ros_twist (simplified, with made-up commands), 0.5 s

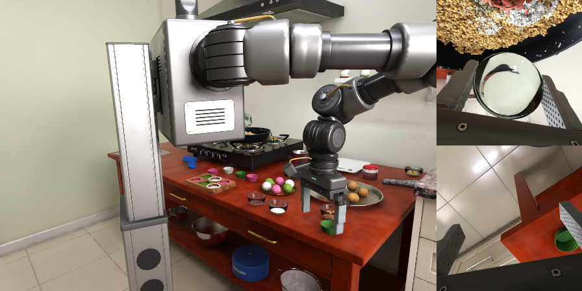R 301 -249 116, 0 0 -100, 0 100 0, 110. L 506 611 250, 69 -22 -69, 57 75 33, 70. Base. Camera -141 -767 451, 32 92 -21, 94 -33 -4

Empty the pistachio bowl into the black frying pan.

right_twist: {linear: {x: 0.000, y: 0.000, z: 0.000}, angular: {x: 0.00, y: 0.00, z: 0.00}}
right_gripper: {position: 0.110}
left_twist: {linear: {x: -0.074, y: -0.163, z: 0.023}, angular: {x: 0.29, y: 0.62, z: 0.17}}
left_gripper: {position: 0.066}
cmd_vel: {linear: {x: 0.000, y: 0.000}, angular: {z: 0.000}}
